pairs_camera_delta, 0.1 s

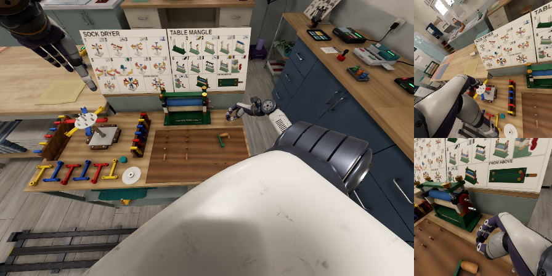R 127 -114 780, -68 56 47, -24 -78 58, 10, tips 15 35 124, 24 60 125, 6 60 125, -10 42 56, -22 42 51. L -317 -165 361, 0 54 84, 63 66 -42, 96, tips 15 12 123, 21 -106 124, 4 -106 125, -13 -107 122, -28 -104 102. Base. Head -39 57. Camera 692, 0 -54 -84

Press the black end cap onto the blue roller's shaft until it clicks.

R: position x=-11 y=-18 z=+3 rotation rx=-4.0 ry=-4.6 rz=+7.7 grip=-10 thumb thumb_x=+2 thumb_y=+18 thumb_z=-7 index index_x=-2 index_y=-11 index_z=-4 middle middle_x=-1 middle_y=-8 middle_z=-3 ring ring_x=+0 ring_y=+1 ring_z=-1 little little_x=+0 little_y=+0 little_z=+0 | L: position x=+0 y=+0 z=+0 | base forward=+0 left=+0 turn_left=+0.0 | head pan=-0.1 tilt=-0.1
